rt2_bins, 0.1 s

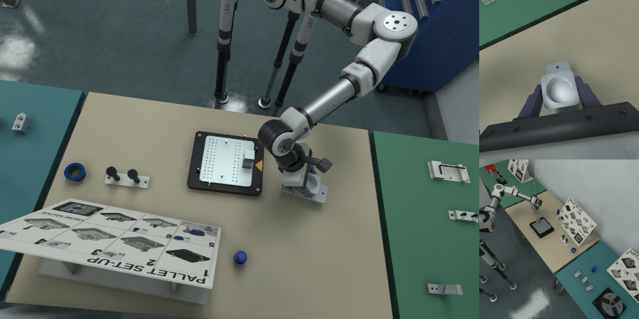R 773 137 92, 12 61 -78, 98 -20 0, 56. Base. Camera 1048 -114 777, -42 7 -90, -8 99 11

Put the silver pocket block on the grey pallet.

0 126 119 138 128 128 114 149 128 128 128
